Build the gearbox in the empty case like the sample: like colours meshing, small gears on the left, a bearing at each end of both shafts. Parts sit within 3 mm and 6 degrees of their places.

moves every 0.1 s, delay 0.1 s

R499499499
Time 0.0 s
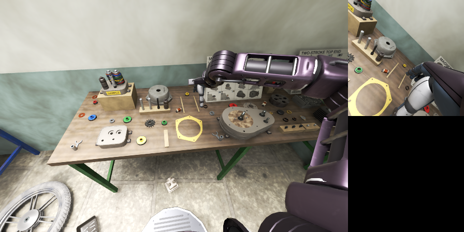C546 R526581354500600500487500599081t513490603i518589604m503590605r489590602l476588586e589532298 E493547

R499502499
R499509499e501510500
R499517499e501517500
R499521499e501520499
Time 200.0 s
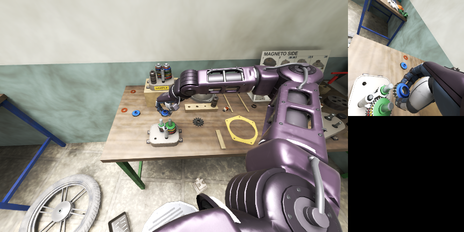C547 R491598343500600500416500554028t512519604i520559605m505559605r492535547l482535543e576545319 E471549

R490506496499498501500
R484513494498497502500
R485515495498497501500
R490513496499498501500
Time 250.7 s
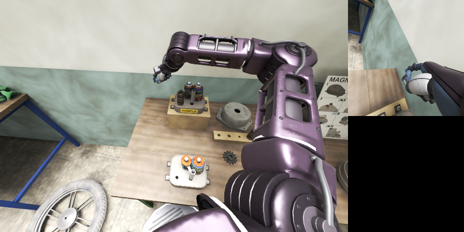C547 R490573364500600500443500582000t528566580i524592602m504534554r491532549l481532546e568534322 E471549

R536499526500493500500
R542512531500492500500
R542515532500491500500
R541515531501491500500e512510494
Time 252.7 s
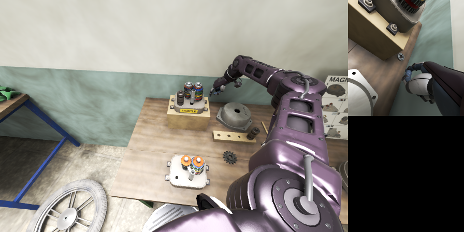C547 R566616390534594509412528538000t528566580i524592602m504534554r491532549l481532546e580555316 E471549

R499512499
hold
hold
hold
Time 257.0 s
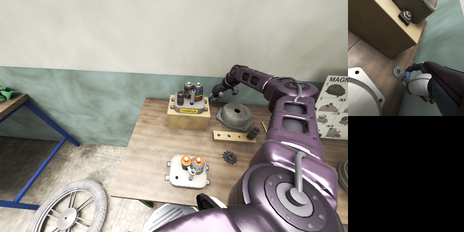C547 R566620390534594509412528538000t527554592i523592603m504532565r491532549l481532546e581556316 E471549

Rt488440512m501555540l501501503
Rt489455501m501550520l501500502
Rt493475496m501527503
Rt496489497m500510499r500500501l500500501
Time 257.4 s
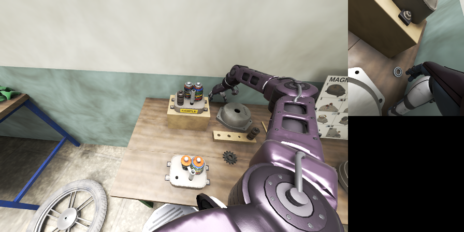C547 R566620390534594509412528538081t514493605i520590604m505586606r492533553l482532548e581556316 E471549

Rm500503499
hold
Rr500501501
Rl501501501
hold
Rr500501501
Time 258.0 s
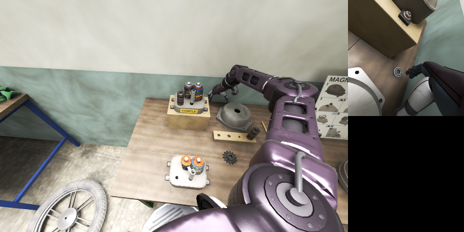C547 R566620390534594509412528538081t513489603i520590604m505589605r492534555l482533550e581556316 E471549

hold
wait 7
R495501500500506504500t500505501i500496501m500496500
R490503501500512510500t500517501i500485501m500488500e500500500
R487505502499515513500i500485501m500487500
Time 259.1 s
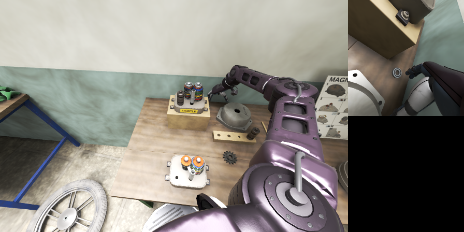C547 R564621390528596507413523545077t513495604i520584605m505585605r492534555l482533550e581556316 E471549

R487505503499515513500t500513500i500488500m500488500
R487506502499515512500t500506500i500496500m500489500
R487505502500515513500t500504500i500495500m500495500
R487505501500515513500t500503500i500499500
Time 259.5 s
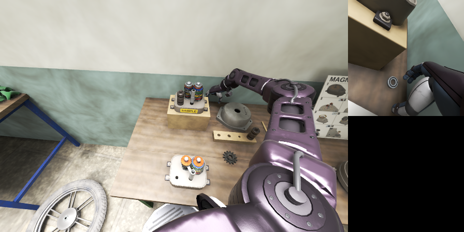C547 R559624391511599501422508562051t513508604i520572605m505571605r492534555l482533550e581558316 E471549

R488505501499513512500t500507500i500498500l500500499
R492503500499509508500t500501500l500499500
Rt500504500i500497500m500497500l500500499
R499499499t500498500i500498500m500498500l500500501
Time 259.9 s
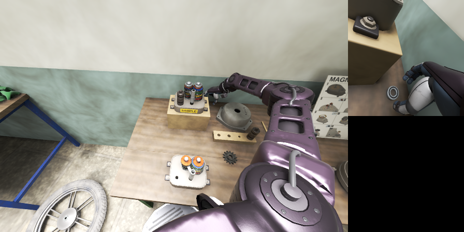C547 R555625392500600499431500572046t513512604i520570605m505571605r492534555l482532550e581559315 E471549

Rt500498500
hold
R497506499
R495516499501499499500
R494523500
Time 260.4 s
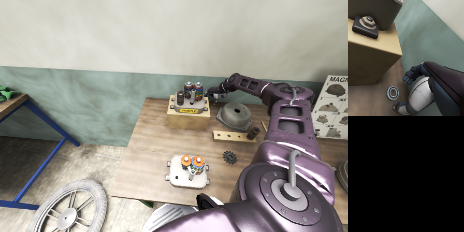C547 R555627392500600499430500572047t513510604i520569605m505569605r492534555l482533550e580560316 E471549

R496523500
R497517499
R498508499
hold
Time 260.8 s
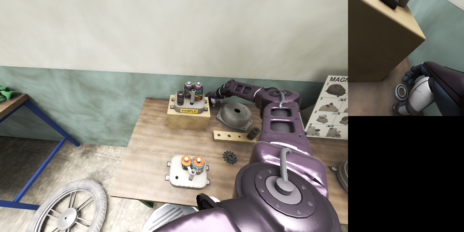C547 R553635392500600500430500571047t513510604i520569605m505569605r492534555l482533550e577564317 E471549

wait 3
Rt500505500i500495500m500495500
hold
Ri500495500
R500500498t500504500i500495500m500495500
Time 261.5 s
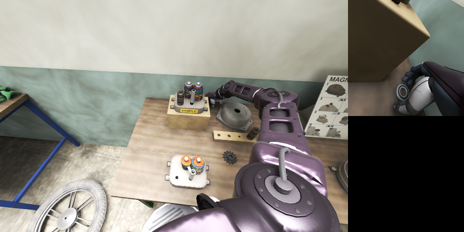C547 R553635392500600500430500571039t513514604i520566605m505565605r492534555l482533550e577564317 E471549

Rt500504500i500495500m500495500
Ri500495500
Rt500504500i500494500m500495500
Rt500504500i500494500m500496500
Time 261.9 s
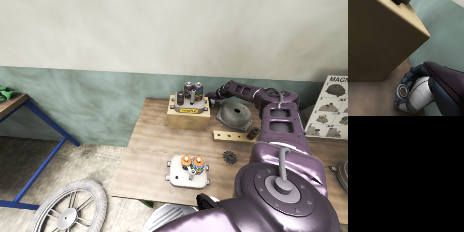C547 R553635392500600500430500571031t513517604i520562606m505560605r492534555l482533550e578564317 E471549

Rt500504500i500494500m500495500
Rt500499500i500494500m500501500
Ri500493500
Rt500507499i499495499m500496499l500500499
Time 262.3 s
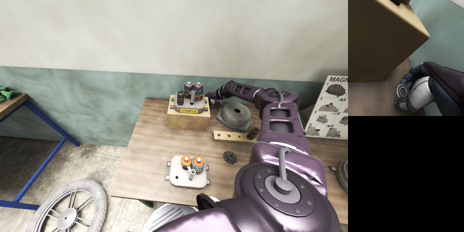C547 R553635392500600500430500571028t513517605i520558606m505559606r492534555l482533550e578564317 E471549

Rt502523494i498490497m500489497r500500498l500500498
Rt504535487i497484494m500483494
R500489499t504537484i497482493m500482492r500500497l501500498
R500468499t504536484i497481493m499481492l501501498
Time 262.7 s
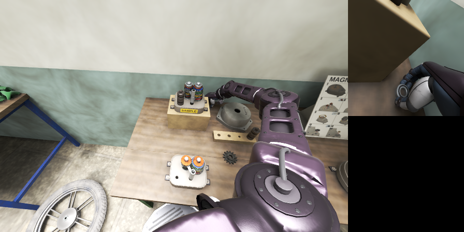C547 R553635392500600500430500571024t513520604i520556606m505557605r492534554l482533549e578564317 E471549

R499450499r500500498
R499443499r500500498l501500498e513474492
R499444499r500500498l500500498e510477493
R499445499e508481494
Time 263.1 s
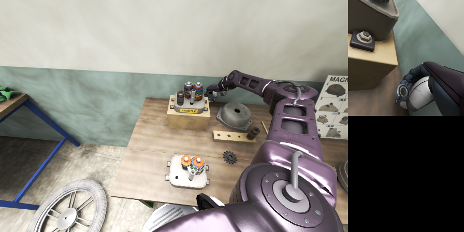C547 R553616392500600500430500571023t513521604i519556606m503556605r492534551l483533546e583554314 E471549

R499445499r500500498l500500498e505485495
R499444499e503486496
R499445499e500485498
R498445499t502536484r500501498l500501499
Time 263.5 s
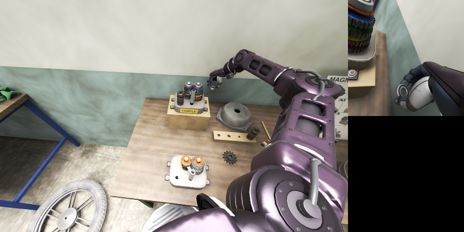C547 R553594392500600500430500571023t514521604i519556606m503556605r492534549l482533544e585548312 E471549

R495446497
R490448494500501500500
R479459488500502500500
R464476481500503500500
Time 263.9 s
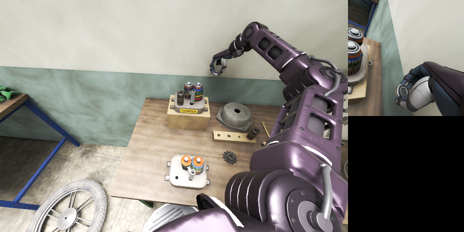C547 R551572391500600500431500572023t513521605i519556606m503556605r492535548l482534544e584543312 E471549

R454489475500504500500
R451495473500505500500
R450497473500505500500t501535484r499501499l500501499e498495501
R449498473500505501500e495492503
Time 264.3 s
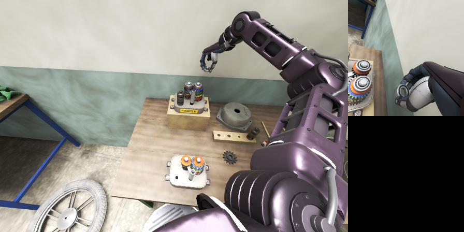C547 R533568381501600501435500576023t513521604i519556606m503556605r492535548l482534544e585541312 E471549

R450499473499505501500
R450498472499505501500
R450498473500504500500
R449498473500504500500
